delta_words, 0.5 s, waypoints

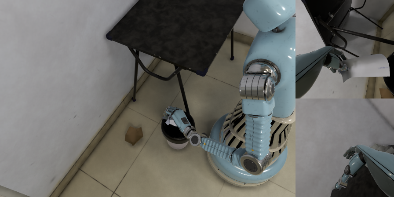R 224 737 1134, -88 12 -47, -48 -28 83, 108, tips 16 23 126, 25 155 127, 7 155 127, -11 156 122, -28 156 103. L 14 1239 644, -57 80 18, 23 37 -90, 0, tips 17 -85 124, 25 -98 128, 6 -97 128, -11 -91 122, -27 -93 106. Camera 1728, -8 84 53, 100 9 0

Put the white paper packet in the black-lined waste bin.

R down 1 tipaway 0 L down 43 away 1 tipaway 0t501492497i498508497m500505499r500500500l500500500
